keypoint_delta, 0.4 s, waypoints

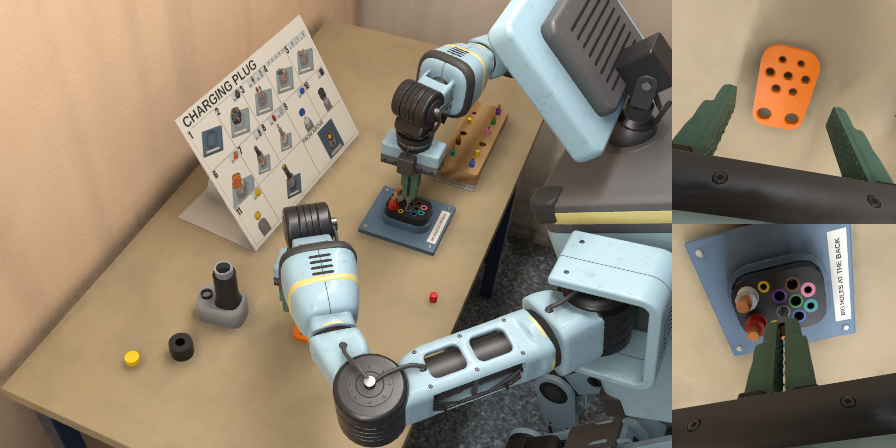R 145 997 1072, 1 100 0, 91 -1 -41, 4. L -43 1046 821, 0 100 1, -96 0 26, 76. Base. Camera 1091, 0 71 70, 100 0 0

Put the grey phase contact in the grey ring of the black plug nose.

R499523501506501496498501500 L500500500
